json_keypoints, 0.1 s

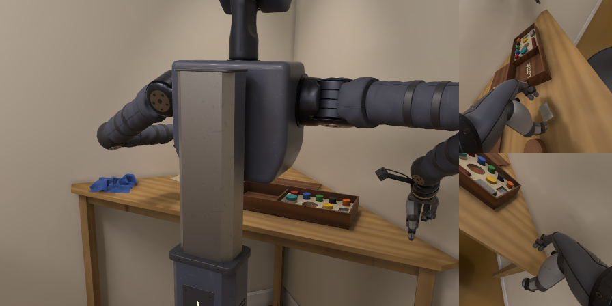R 291 -408 92, 0 0 -100, 100 0 0, 71, tips 15 4 124, 24 90 125, 6 90 125, -10 41 66, -21 39 60. L 453 326 63, -1 0 -100, -26 97 0, 58, tips 15 -11 124, 24 -84 125, 7 -83 125, -10 -40 66, -21 -39 59. Base. Camera -849 -402 550, 87 42 -24, 44 -90 1
{"right": {"points": [290.9, -408.1, 212.4, 245.3, -408.3, 92.5, 336.2, -407.9, 92.3], "thumb": [15.3, 3.7, 124.2], "index": [23.9, 89.5, 125.4], "middle": [6.5, 89.6, 125.3], "ring": [-9.8, 40.6, 66.0], "little": [-21.1, 39.0, 59.7]}, "left": {"points": [453.6, 326.3, 183.5, 442.8, 363.3, 63.4, 463.2, 288.4, 63.5], "thumb": [14.7, -10.6, 124.4], "index": [23.8, -83.5, 125.0], "middle": [6.6, -82.8, 125.4], "ring": [-10.2, -40.0, 65.8], "little": [-21.0, -39.2, 59.4]}, "base": [0.0, 0.0, 0.000]}

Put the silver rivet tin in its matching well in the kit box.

{"right": {"points": [290.9, -408.3, 212.3, 245.6, -408.4, 92.4, 335.9, -408.1, 92.3], "thumb": [15.2, 3.3, 124.2], "index": [23.9, 90.0, 125.4], "ring": [-9.9, 40.6, 66.0], "little": [-20.8, 38.9, 59.7]}, "left": {"points": [453.1, 325.1, 178.2, 442.3, 362.5, 58.2, 462.7, 287.3, 58.2], "thumb": [14.8, -11.0, 124.4], "index": [23.8, -83.8, 125.0], "middle": [6.5, -82.4, 125.4], "ring": [-10.3, -39.9, 65.8], "little": [-20.7, -39.2, 59.4]}}
